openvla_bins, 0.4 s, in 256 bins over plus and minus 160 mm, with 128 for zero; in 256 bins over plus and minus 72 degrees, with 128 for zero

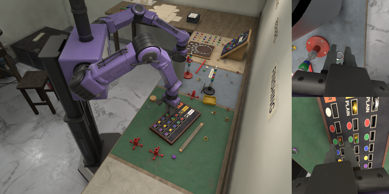R 139 84 1138, 1 71 71, 74 47 -48, 20. L 236 -244 1428, -5 76 65, -72 -48 51, 20. Base. Camera 930, -1 -71 -70

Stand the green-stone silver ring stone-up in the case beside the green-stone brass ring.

127 116 105 140 91 97 55 123 81 60 126 134 131 0 128 128 128
